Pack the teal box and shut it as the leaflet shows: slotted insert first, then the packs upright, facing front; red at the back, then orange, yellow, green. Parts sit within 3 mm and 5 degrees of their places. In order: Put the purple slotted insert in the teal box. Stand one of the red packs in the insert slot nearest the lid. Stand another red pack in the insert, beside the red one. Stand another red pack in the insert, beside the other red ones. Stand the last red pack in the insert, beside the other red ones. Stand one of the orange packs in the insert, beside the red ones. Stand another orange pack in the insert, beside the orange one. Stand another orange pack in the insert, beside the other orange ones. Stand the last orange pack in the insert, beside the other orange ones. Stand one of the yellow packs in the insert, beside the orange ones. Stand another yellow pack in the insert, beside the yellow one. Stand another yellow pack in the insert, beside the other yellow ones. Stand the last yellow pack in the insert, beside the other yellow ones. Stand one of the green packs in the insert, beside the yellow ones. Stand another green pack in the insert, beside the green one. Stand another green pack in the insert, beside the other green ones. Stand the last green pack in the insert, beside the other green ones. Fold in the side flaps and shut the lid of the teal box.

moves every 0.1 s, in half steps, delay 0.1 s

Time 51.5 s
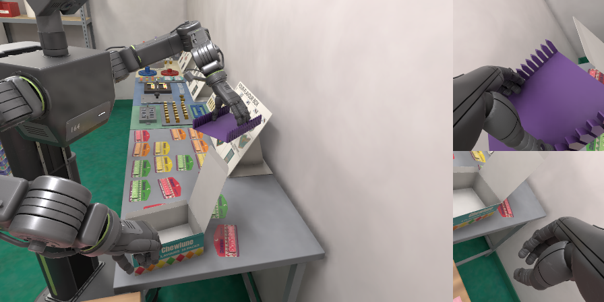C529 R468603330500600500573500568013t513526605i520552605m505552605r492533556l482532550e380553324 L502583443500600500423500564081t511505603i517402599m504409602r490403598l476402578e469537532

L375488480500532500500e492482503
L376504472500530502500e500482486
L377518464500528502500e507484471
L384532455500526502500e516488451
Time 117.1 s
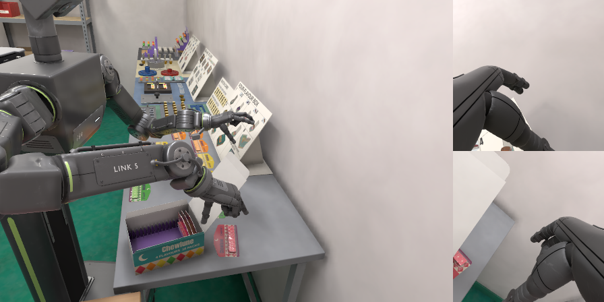C529 R507610370511599503596489524060t512490603i513588604m505537563r492534555l482533550e425552315 L521605474582557499443582501081t512510603i520411604m506410605r491466556l482467550e420628522

hold
hold
L497502490t500496501i500508501m500505500
L499510476
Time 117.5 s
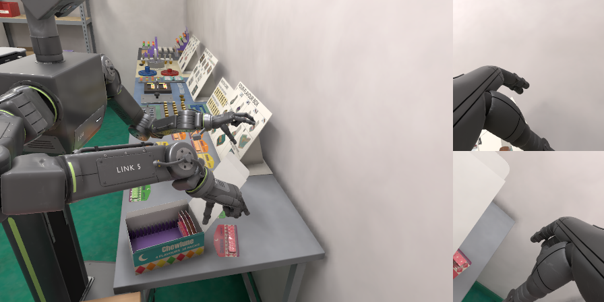C529 R507610370511599503597489524060t512490603i513588604m505537563r492534555l482533550e425552315 L522605474582558499442582501081t512510603i520411604m506410605r491466556l482467550e420628522

L499520452502500502500t500495501i500506500m500505500
L500528430505502507500t500494500i500505500m500505500
L500534411511504513500t500494500i500505500m500505500
L499540401516508522500t500495500i500506500m500505500e540500446
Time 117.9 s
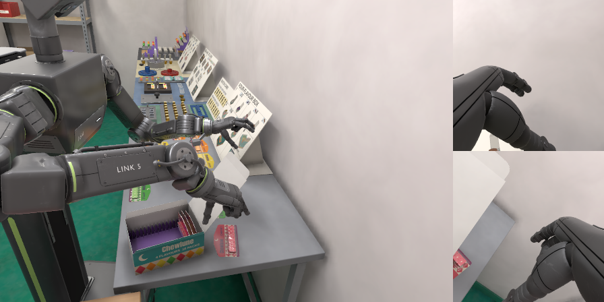C529 R508610370511599503597489524060t512490603i513588604m505537563r492534555l482533550e425552315 L522609464580560500441580503071t512503605i519422605m505418605r491466556l482467550e423631512

L497540403517518528500t500495500i500505500m500505500
L496540409516526532500t500495500i500505500m500505500
L497536421515536532500t500495500i500505500m500505500
L498532431513544530500t500495500i500505500m500505500
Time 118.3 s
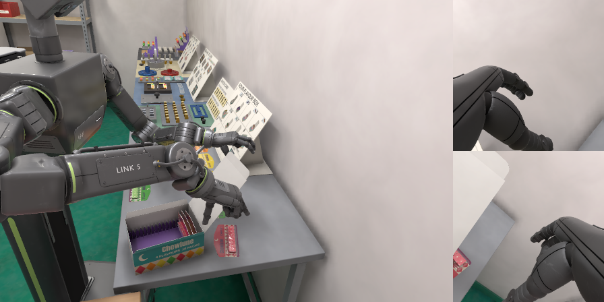C529 R508610370511599503597489524060t512490603i513588604m505537563r492534555l482533550e425552315 L522617447569572498429568518058t512497604i519428605m505424605r491466556l482467550e431628506

L498528443511550525500t500495500i500505500m500505500
L497526451507552523500t500495500i500505500m500505500
L497524459506554521500t500495500i500505500m500505500
L496522463506554521500t500495500i500505500m500505500
